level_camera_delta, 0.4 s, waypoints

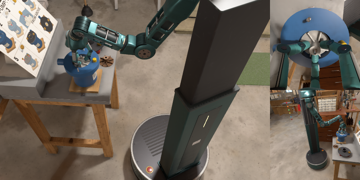R -257 878 827, 0 100 0, 73 0 -68, 28, tips 0 -23 152, 19 11 152, -19 11 152. Base. Camera 1050, 0 81 59, 100 0 0

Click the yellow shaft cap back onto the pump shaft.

R500497500500500500513t500494500i505503500m495503500 B500500500
